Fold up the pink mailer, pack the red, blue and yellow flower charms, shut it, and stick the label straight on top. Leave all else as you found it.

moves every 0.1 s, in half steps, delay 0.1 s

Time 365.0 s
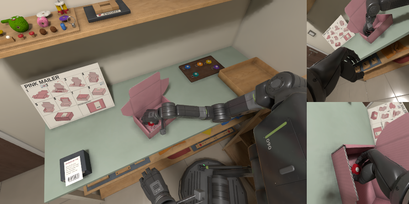C554 R488703353503598520401500514037t515519624i521572626m504572625r487565621l472567609e585678353 L497668268493599513548514413040t515480624i521426625m504425626r488425621l472424610e536628167

Rt500499500i500501500m500501500r500501500l500501500
Rt500499500i500501500m500502500r500502500l500502500
Rt500498500i500502500m500502500r500503500l500503500
Rt500498500i500503500m500503500r500503500l500503500
Rt500495500i500506500m500506500r500507500l500507500
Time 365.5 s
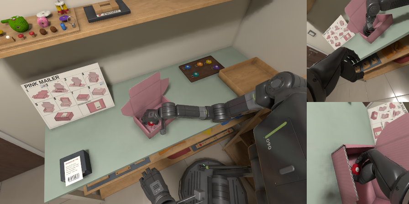C554 R488703353503598520401500514041t515517624i521573626m504573626r487567621l472569609e585678353 L497668268493599513548514413040t515480624i521426625m504425626r488425621l472424610e536628167

Rt500495500i500507500m500507500r500512500l501511500
Rr500512500
Rl500507500
Rl499504500
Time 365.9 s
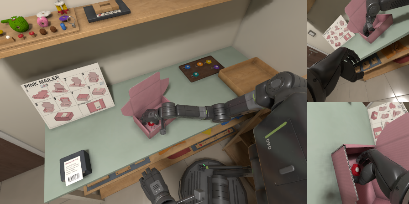C554 R488703353503598520401500514053t515513624i521580626m504580626r487579621l473580609e585678353 L497668268493599513548514413040t515480624i521426625m504425626r488425621l472424610e536628167

hold
hold
hold
R503470500t500498500i500502500m500502500r500502500l500502500
R503436500
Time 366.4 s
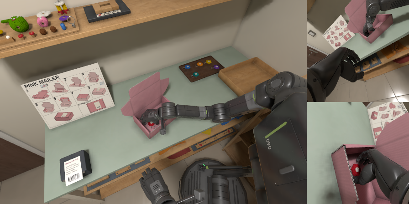C554 R488703353503598520401500514055t515512624i521581626m504581626r487582621l472584609e585678353 L497668268493599513548514413040t515480624i521426625m504425626r488425621l472424610e536628167

R501404501t500499500
R509394505500498500500
R533406523500496500500
R562432545500494500500
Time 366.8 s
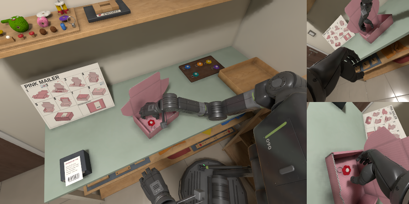C554 R491683355502598521401499513058t515510624i521583626m504583626r487583621l472586609e579675356 L497668268493599513548514413040t515480624i521426625m504425626r488425621l472424610e536628167

R582464564
R591486575
R593498582
R590500582499498499500
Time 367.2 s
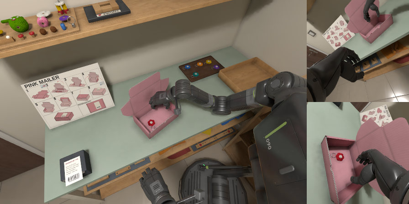C554 R505678367502598521401499511058t515510624i521583626m504583626r487583621l472586609e589676363 L497668268493599513548514413040t515480624i521426625m504425626r488425621l472424610e536628167

R590500582
R589500581501498499500
R589500581
R587500582
